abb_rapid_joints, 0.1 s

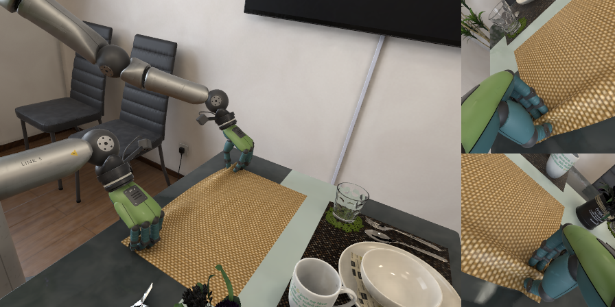R joints 30 24 -55 93 1 -85 81, 543 -143 764, 2 1 -100, 87 -49 1, 19, tips 15 16 124, 21 50 125, 4 50 125, -13 47 121, -27 49 109. L joints 50 11 -28 33 48 -46 -34, 734 195 764, 2 0 -100, -87 49 -2, 13, tips 15 -18 124, 21 -47 124, 4 -46 124, -12 -47 122, -27 -49 109. Camera 686 -615 1255, 2 88 -48, 99 3 12
T_ROB_R: MoveAbsJ [29.9,23.9,-55.2,92.6,0.7,-84.6,81.0], vmax, fine, tool0;
T_ROB_R: g_MoveTo 18.9;
T_ROB_R: Set_thumb [14.8,16.0,123.8];
T_ROB_R: Set_index [21.0,49.6,124.8];
T_ROB_R: Set_middle [4.0,50.4,124.6];
T_ROB_R: Set_ring [-12.5,47.1,121.2];
T_ROB_R: Set_little [-27.3,48.7,109.5];
T_ROB_L: MoveAbsJ [50.4,10.9,-27.8,33.2,48.4,-45.9,-33.7], vmax, fine, tool0;
T_ROB_L: g_MoveTo 12.9;
T_ROB_L: Set_thumb [15.4,-18.4,123.7];
T_ROB_L: Set_index [20.7,-46.8,124.0];
T_ROB_L: Set_middle [4.2,-45.9,124.5];
T_ROB_L: Set_ring [-12.5,-47.2,121.9];
T_ROB_L: Set_little [-27.2,-49.1,109.4];

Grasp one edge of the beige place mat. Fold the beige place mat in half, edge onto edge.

T_ROB_R: MoveAbsJ [29.4,23.7,-55.7,91.3,0.3,-83.8,81.3], vmax, fine, tool0;
T_ROB_R: g_MoveTo 18.8;
T_ROB_R: Set_thumb [15.0,16.6,124.0];
T_ROB_R: Set_index [21.4,53.2,124.7];
T_ROB_R: Set_middle [4.0,46.4,125.6];
T_ROB_R: Set_ring [-12.5,46.9,121.1];
T_ROB_R: Set_little [-27.3,48.4,109.4];
T_ROB_L: MoveAbsJ [50.1,10.5,-27.4,31.5,49.4,-44.4,-35.7], vmax, fine, tool0;
T_ROB_L: g_MoveTo 0.0;
T_ROB_L: Set_thumb [18.4,-56.4,112.7];
T_ROB_L: Set_index [18.7,-32.7,117.0];
T_ROB_L: Set_middle [5.2,-38.9,120.4];
T_ROB_L: Set_ring [-12.4,-47.0,121.9];
T_ROB_L: Set_little [-27.1,-49.0,109.4];
